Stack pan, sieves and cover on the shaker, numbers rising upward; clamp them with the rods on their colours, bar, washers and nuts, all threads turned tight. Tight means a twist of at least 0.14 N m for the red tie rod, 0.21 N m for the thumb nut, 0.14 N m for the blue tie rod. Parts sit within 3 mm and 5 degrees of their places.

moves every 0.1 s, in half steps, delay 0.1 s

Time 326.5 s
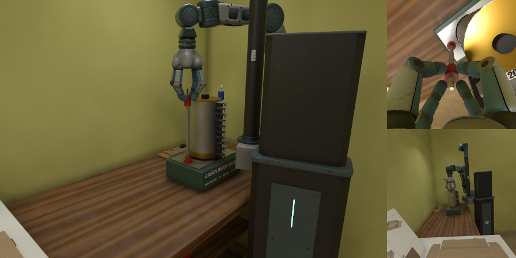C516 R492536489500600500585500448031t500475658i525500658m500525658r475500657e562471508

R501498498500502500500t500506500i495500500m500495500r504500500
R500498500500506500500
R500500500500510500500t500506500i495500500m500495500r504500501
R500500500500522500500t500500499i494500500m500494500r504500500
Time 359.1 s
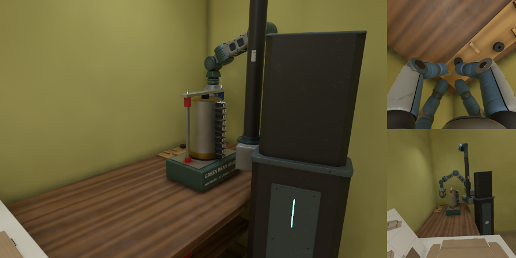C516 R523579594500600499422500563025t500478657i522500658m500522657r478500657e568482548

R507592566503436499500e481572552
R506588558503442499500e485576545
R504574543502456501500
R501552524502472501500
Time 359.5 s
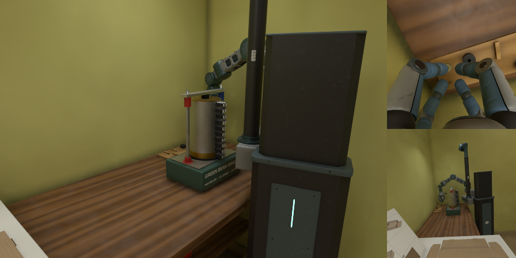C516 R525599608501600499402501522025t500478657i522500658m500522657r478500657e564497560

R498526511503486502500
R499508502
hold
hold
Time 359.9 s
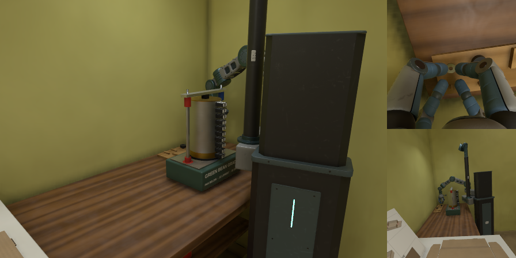C516 R525606612500600500400500509025t500478657i522500658m500522657r478500657e563503563

hold
hold
R498506503
R497512508
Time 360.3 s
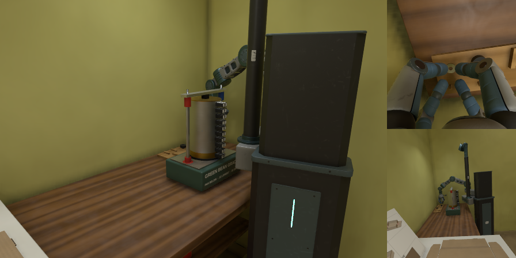C516 R525606612500600500400500509025t500478657i522500658m500522657r478500657e563503563

R497526508
R499536502
R501534498
R500524500
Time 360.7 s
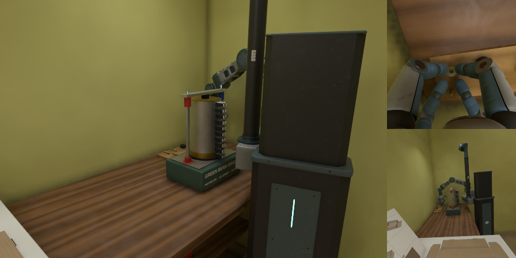C516 R525612613500600500400500509025t500478657i522500658m500522657r478500657e562507565

R499512502
hold
hold
Rt500504500i495500500m500495500r505500500
hold
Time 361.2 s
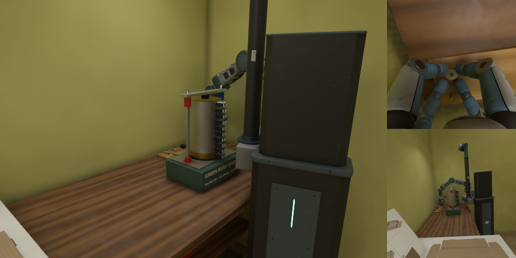C516 R525614613500600500400500509024t500478657i522500657m500522657r478500657e561508566

Rt500505500i495500500m500495500r505500500
Rt500505500i495500500m500495500r505500500
Rt500505500i495500500m500495500r505500500
Rt500505500i495500500m500495500r505500500
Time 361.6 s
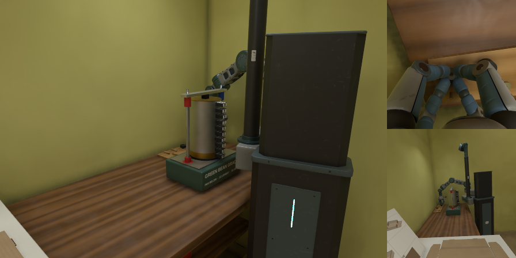C516 R525614613500600500400499509012t500485657i516500657m500515657r484500657e561508566

Rt500505500i495500500m500495500r505500500
Rt500505500i495500500m500495500r505500500
Rt500505500i494500500m500494500r506500500
Rt500506499i494500499m500494499r507500499
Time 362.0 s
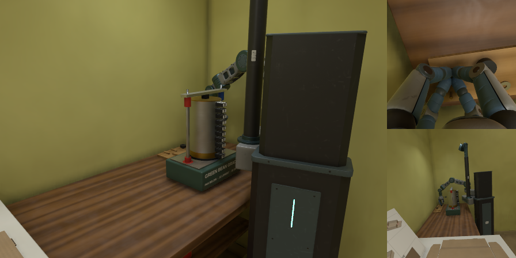C516 R525614613499600500400499509004t500489658i512500658m500512658r488500658e561508565

Rt500503499i496500498m500496498r505500498
Rt500506496i491500494m500491494r509500494
Rt500509494i487500492m500487492r513500492
hold
R501502498
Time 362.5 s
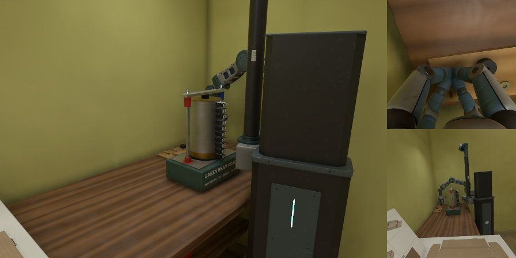C516 R525614613499600500400499509003t500489658i511500658m500511658r489500658e561508565

R501496498
R501484498
R501466498t500506497i491500495m500491495r509500495
R500456500
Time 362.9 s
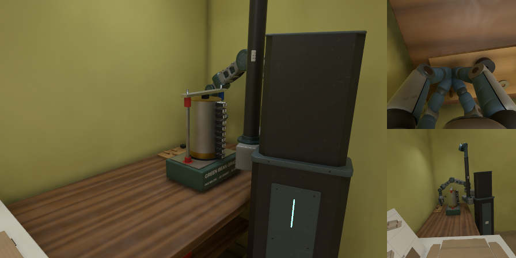C516 R525611613500600500400500509003t500489658i511500658m500511658r489500658e562507565

R500456500
R500466500
R500482500t500505497i493500496m500492496r507500496
Rt500505498i494500497m500493497r506500497
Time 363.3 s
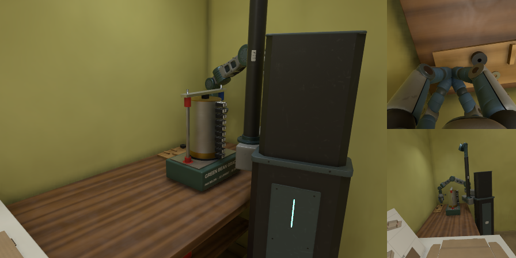C516 R525603613500600500400499509003t500489658i511500658m500511658r489500658e563502563

hold
hold
R500476488
R501450472m500493496r507500496
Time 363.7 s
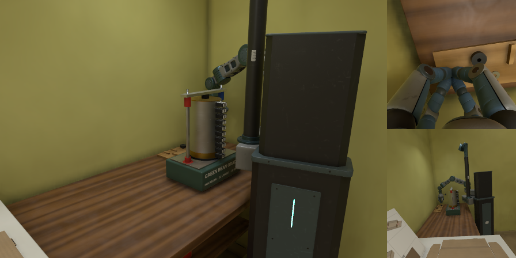C516 R525603612500600500400500509003t500489658i511500658m500511658r489500658e563502563

R502424452t500505497i493500496
R502408437i492500496m500492496r508500496
R500400426t500506497i491500496m500491496r509500496
R500400422t500507497i490500495m500490495r510500495
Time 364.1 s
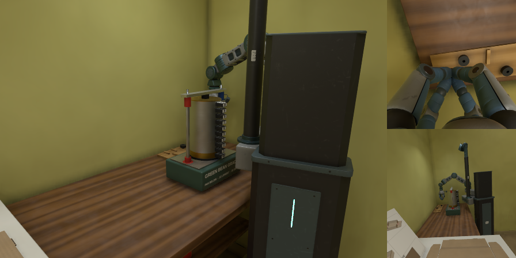C516 R525586602499600501400499509003t500489658i511500658m500511658r489500658e568490555

R501402420t500508496i489500494m500488494r511500494
R501402420i488500493m500487493r512500493
R501402417
R501404417
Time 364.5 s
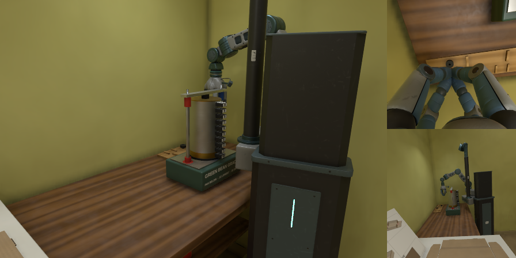C516 R525564585499600501400499509003t500490658i511500658m500511658r489500658e575476541

R502406416i488500494
R500406415
R499408412
R501410410
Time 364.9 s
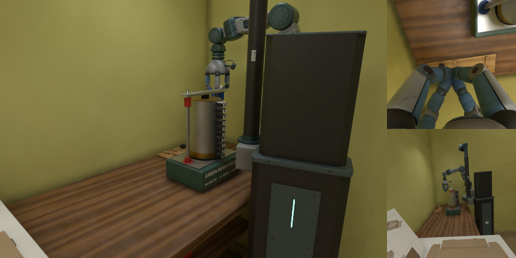C516 R525544566499600501400499509003t500490658i511500658m500511658r489500658e584467528

R500412407
R499414405
R499420402
R500432400
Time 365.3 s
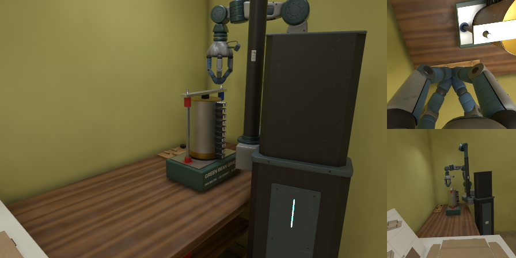C516 R526525547499600501400499509003t500490658i511500658m500511658r489500658e592464519

R502460408
R502490423
R501518451499500497500
R499534476
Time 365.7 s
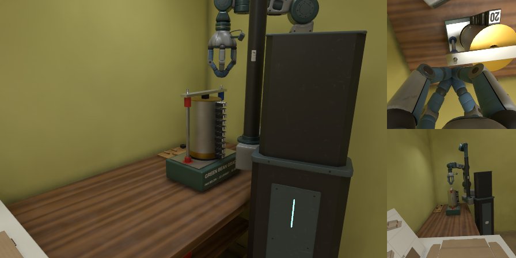C516 R526519529499600500400499509003t500490658i511500658m500511658r489500658e597463516

R499526490
hold
R500500500
hold
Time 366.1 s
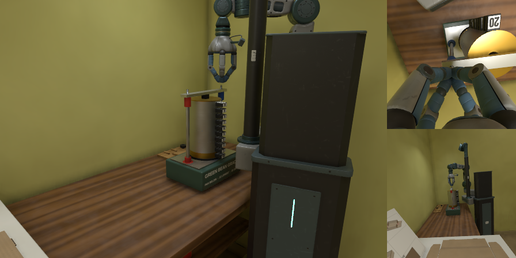C516 R526524526500600500400500509003t500490658i511500658m500511658r489500658e597463516

hold
R500508500
R501518498
R501518498
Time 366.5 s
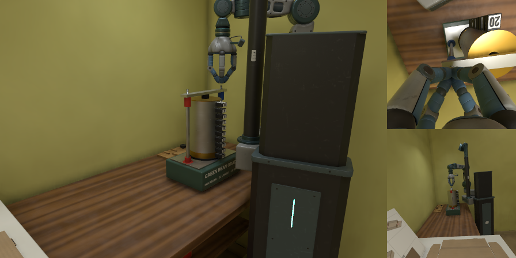C516 R526525527500600500400500509003t500490658i511500658m500511658r489500658e597463516

R500512500
hold
R500502500
hold
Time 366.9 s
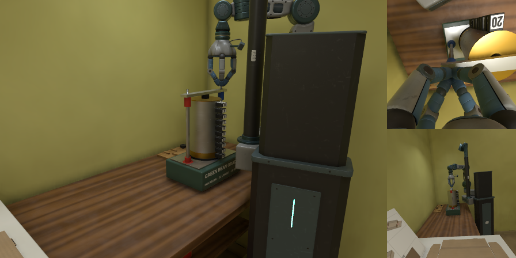C516 R526527526500600500400500509003t500489658i511500658m500511658r489500658e597463516

hold
Rt500507496i490500494m500489494r510500494
Rt500499498i498500497m500498497r502500497
Rt500491499i508500499m500508499r492500499
Rt500489500i511500500m500511500r489500500
hold
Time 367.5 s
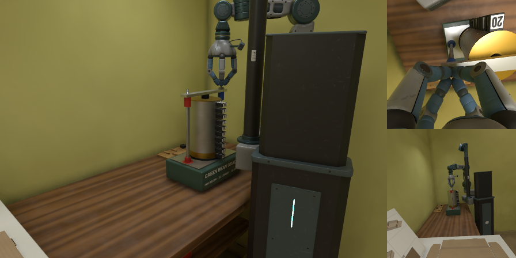C516 R526527526500600500400500509011t500485657i514500657m500514657r486500657e597463516

hold
hold
hold
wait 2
R500474500
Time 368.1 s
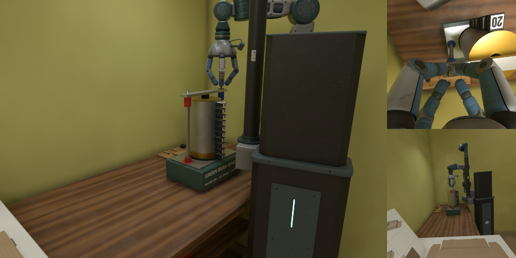C516 R526527526500600500400500509025t500478657i522500657m500522658r478500657e597463516

R502450501
R500442504
R496454510
R488488530
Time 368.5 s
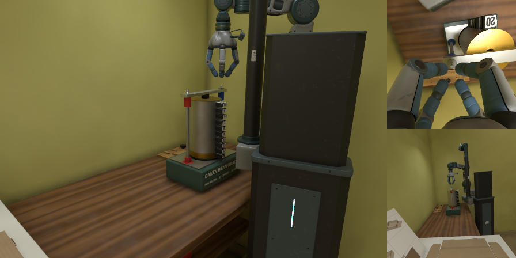C516 R526517527500600500400500509025t500478657i522500657m500522658r478500657e597463516

R480526554500498500500
R475558572500496500500
R472576582
R471584586500496500500
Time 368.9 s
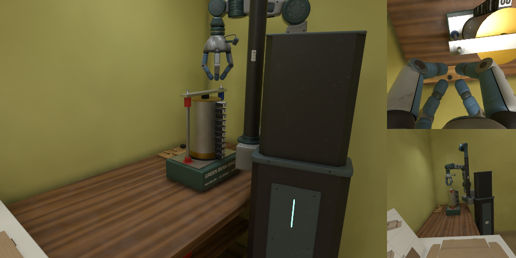C516 R521525539500600500400500507025t500478657i522500657m500522658r478500657e591463517

R472588584502496501500
R472590582502496501500
R473590580502496501500
R471592579502496501500e450536549
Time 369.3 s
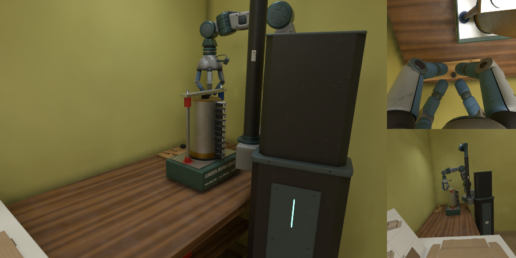C516 R515544557501600499400501504025t500478657i522500657m500522658r478500657e580466525

R474594578503496502500
R474594578503496502500
R472594577502496501500
R471596574502496501500
